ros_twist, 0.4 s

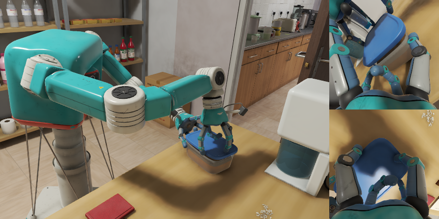R 593 -329 77, 17 -25 -95, -84 -55 -1, 110, tips 0 -65 123, 37 0 123, 0 58 123, 17 0 79. L 561 -235 39, 51 -83 -23, -86 -52 -2, 91, tips 0 71 124, 99 0 106, 0 -33 124, 17 0 79. Camera 395 -970 504, 4 90 -43, 100 -2 4

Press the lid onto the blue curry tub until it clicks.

right_twist: {linear: {x: -0.001, y: 0.006, z: -0.005}, angular: {x: 0.00, y: 0.00, z: 0.00}}
right_gripper: {position: 0.095}
right_thumb: {thumb_x: 0.000, thumb_y: 0.000, thumb_z: 0.000}
right_index: {index_x: 0.000, index_y: 0.000, index_z: 0.000}
right_middle: {middle_x: 0.000, middle_y: 0.000, middle_z: 0.000}
right_ring: {ring_x: 0.000, ring_y: 0.000, ring_z: 0.000}
left_twist: {linear: {x: 0.000, y: 0.000, z: 0.000}, angular: {x: 0.00, y: 0.00, z: 0.00}}
left_gripper: {position: 0.076}
left_thumb: {thumb_x: 0.000, thumb_y: 0.000, thumb_z: 0.000}
left_index: {index_x: 0.000, index_y: 0.000, index_z: 0.000}
left_middle: {middle_x: 0.000, middle_y: 0.000, middle_z: 0.000}
left_ring: {ring_x: 0.000, ring_y: 0.000, ring_z: 0.000}
